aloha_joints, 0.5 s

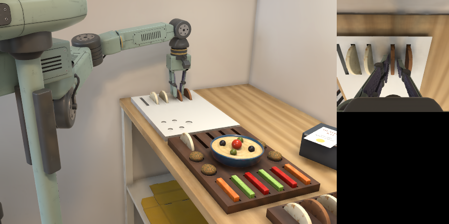R joints -39 99 87 66 83 97 94, 858 62 46, 0 0 -100, 85 -52 0, 20. Torso joints 618. Base. Camera -270 -729 517, 74 55 -38, 60 -80 2
[-0.679, 1.732, 1.518, 1.147, 1.445, 1.685, 1.639, 0.17, 0.618, 0.000, 0.000, 0.000]

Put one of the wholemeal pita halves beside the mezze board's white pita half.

[-0.679, 1.732, 1.518, 1.147, 1.445, 1.685, 1.642, 0.07, 0.618, 0.000, 0.000, 0.000]
